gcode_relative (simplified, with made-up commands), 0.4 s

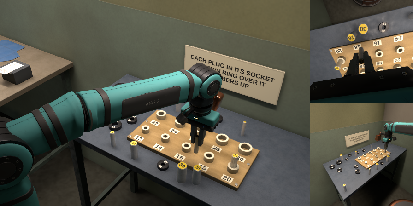R 554 -239 126, 0 0 -100, 5 100 0, 14. Camera -194 -516 830, 71 41 -58, 50 -86 0

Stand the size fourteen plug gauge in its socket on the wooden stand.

G91 G1 X37.5 Y79.9 Z-14.5 A0.2 B0.0 C0.5 S10.1
